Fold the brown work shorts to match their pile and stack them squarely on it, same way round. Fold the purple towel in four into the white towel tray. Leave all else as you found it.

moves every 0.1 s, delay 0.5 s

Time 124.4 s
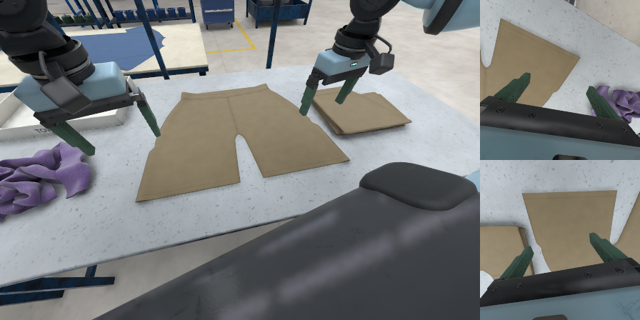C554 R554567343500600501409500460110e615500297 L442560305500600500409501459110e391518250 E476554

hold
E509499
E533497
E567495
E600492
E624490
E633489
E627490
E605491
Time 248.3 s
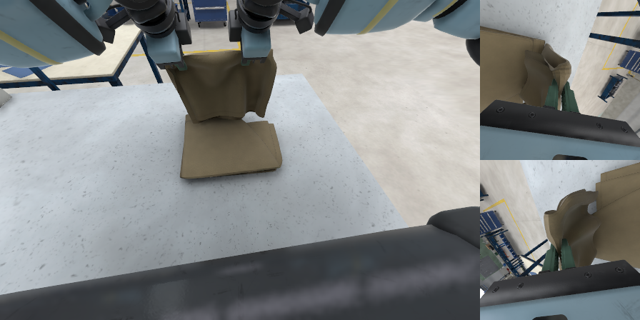C555 R505549362489579560508561421007e582512304 L463548356495579561488439579008e403522282 E492555

R502514487503500501500 L501515486503500501500
R502514487503500501500 L501514487503499501500
R502514487503500500500 L502513487
R502513487503500500500 L502514487502500500500
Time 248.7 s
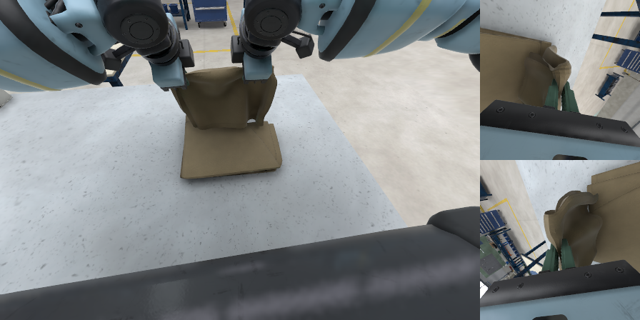C555 R506555357489577563508564423007e586514304 L463555350495577563488436576008e399525281 E492555

R502513487503500501500 L501515486503500500500
R502514487503500501500e502503500 L501514486503500500500e496504498
R502514486503500500500 L502514486503500501500
R502513486503500500500 L501514487503500501500
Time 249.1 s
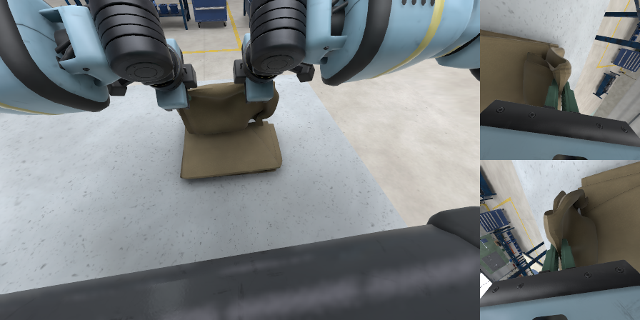C555 R507562351488574566507567426007e588517304 L464561344494574567488433573008e397528280 E492555

R502514486503501501500 L501514486502500500500
R502514487503501501500 L501514486502500500500
R502514487503500500500 L502514487503500500500
R502514487503500501500 L501514487503500501500
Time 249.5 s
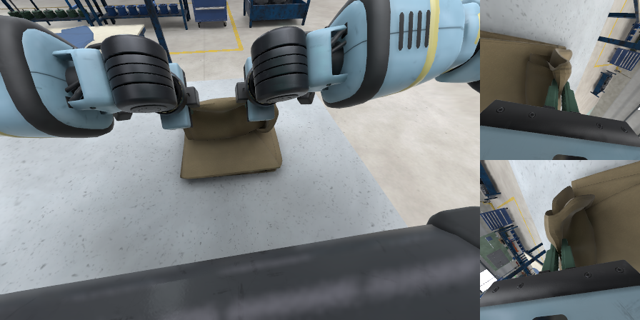C555 R508568345488571569507570429007e589519304 L465567339494572570488430571008e395531279 E492555

R502514487503500501500 L501514487503500501500
R502515486503500500500 L502514486503499500500
R502514486503500500500 L502515486503499500500
R502514487503500501500 L501514486503500501500
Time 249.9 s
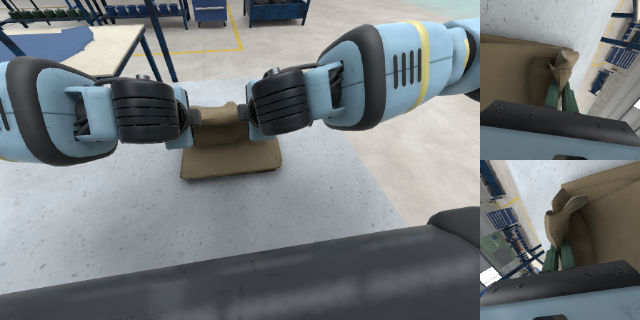C555 R508574339488568572506573432007e589522305 L466573333493569572489427568008e394534279 E492555

R502513487503500501500e493507503 L501513486503500501500
R502513486503500501500 L502512485503500500500e504507502
R502512485504500501500 L502513485504500500500e504508502
R502511485504501501500 L501512485504500501500e507508503
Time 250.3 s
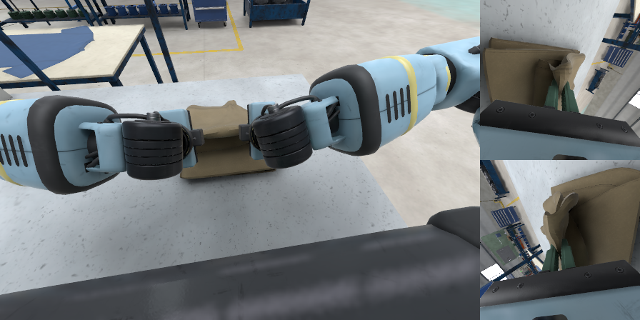C555 R509580333488565575506576435007e588526306 L467579327493565575489424564008e394538279 E492555

R502512485504501501500 L501512484504500501500
R502509488 L501508488
R502505492502500500500 L501506492502500500500
R501503496502500500500 L500504496
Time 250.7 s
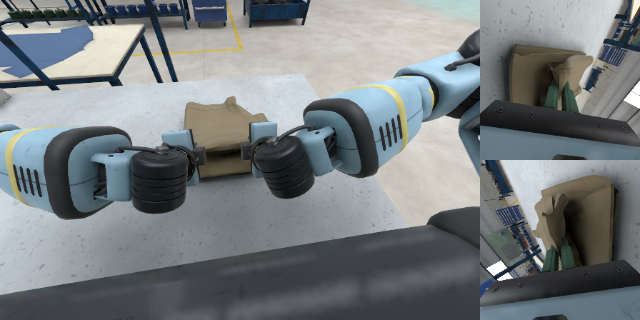C555 R510586327487561578505579439007e586529307 L468585321492562578489421561008e396542280 E492555

L499502498
hold
hold
hold
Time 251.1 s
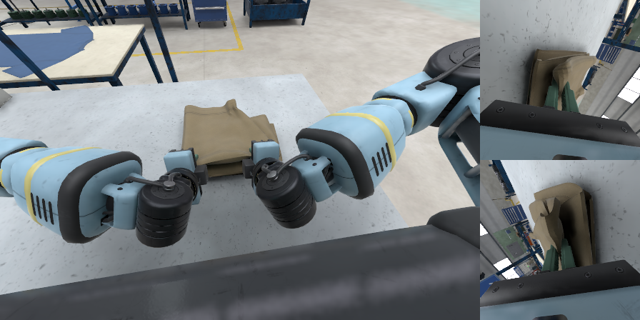C555 R511591321487557581504582443007e582534309 L468590315492557582490418556008e398546281 E492555

hold
hold
hold
hold
hold
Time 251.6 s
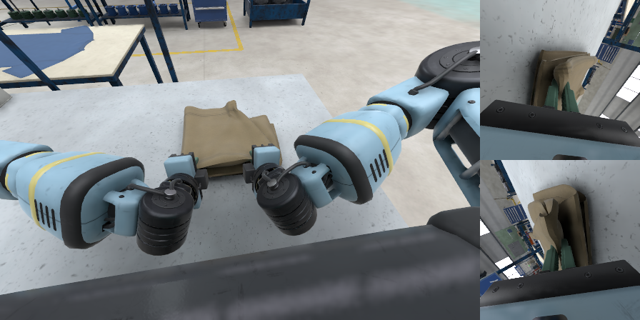C555 R511591320487556582504583444007e581535309 L468590313492556583490417555009e398547282 E492555

R500499501500500500503 L499500502500499500504
R500497502500500500513 L499498503500499500511
R500497503 L500497503
R500497502500500500510 L500496502500500501510
R499497502 L500496502
R499496502500500500510 L500497503500500500510
R500496502 L500497503
R500497502500500500510 L500497502500500500510
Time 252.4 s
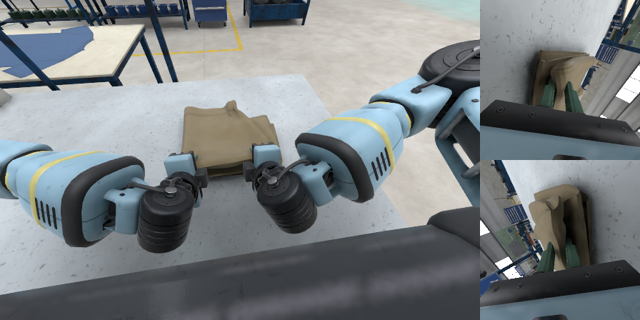C555 R511591320487556582504583444020e581535309 L468590314491556583489417555020e398547281 E492555

R499497503 L500496503
R499497503 L500498502
R500498501
hold
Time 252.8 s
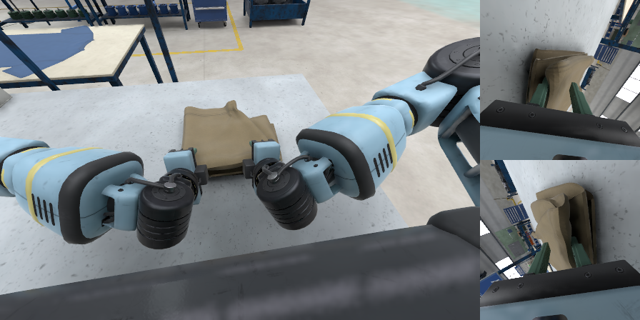C555 R511589321487556582504583444040e582534309 L468589315491556582490417555040e398546282 E492555

hold
hold
R501500496498500499500 L500501495498500499500
R502501490496500499500 L501502490496500499500
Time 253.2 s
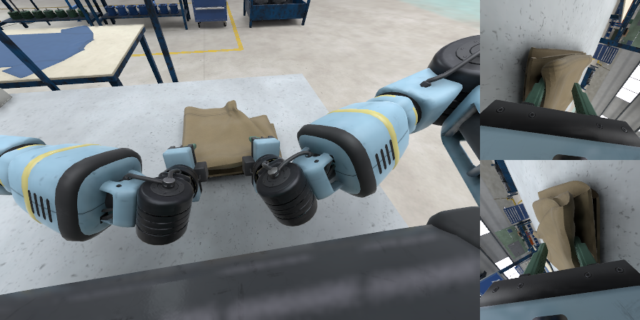C555 R510588322487556582504583444051e582533308 L468587316491556583490417555050e398545281 E492555

R502502485494500499500 L501502485494501499500
R503503483493500499500 L502502482492501499500
R503502483492499499500e501496499 L502501482491500499500
R503501483491499498500 L503500483491500499500
R503500484491500498500 L502499484492500500500e502494502
